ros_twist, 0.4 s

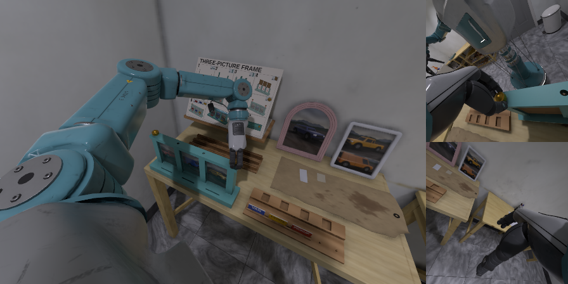R 396 -334 283, 0 0 -100, 100 0 0, 96, tips 15 -12 123, 21 106 124, 4 106 125. L 427 335 193, 0 -1 -100, 60 80 -1, 21, tips 16 -29 124, 21 -65 126, 4 -64 124. Base. Head 51 39. Camera 119 66 605, 49 60 -63, 77 -64 0

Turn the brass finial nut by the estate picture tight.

right_twist: {linear: {x: 0.000, y: 0.000, z: 0.000}, angular: {x: 0.00, y: 0.00, z: 0.00}}
right_gripper: {position: 0.096}
right_thumb: {thumb_x: 0.000, thumb_y: 0.000, thumb_z: 0.000}
right_index: {index_x: 0.000, index_y: 0.000, index_z: 0.000}
right_middle: {middle_x: 0.000, middle_y: 0.000, middle_z: 0.000}
left_twist: {linear: {x: 0.001, y: 0.000, z: -0.002}, angular: {x: 0.01, y: -0.02, z: 0.17}}
left_gripper: {position: 0.018}
left_thumb: {thumb_x: 0.003, thumb_y: 0.019, thumb_z: 0.005}
left_index: {index_x: 0.001, index_y: -0.019, index_z: 0.005}
left_middle: {middle_x: -0.001, middle_y: -0.004, middle_z: 0.000}
cmd_vel: {linear: {x: 0.000, y: 0.000}, angular: {z: 0.000}}
head: {pan: 0.00, tilt: 0.00}
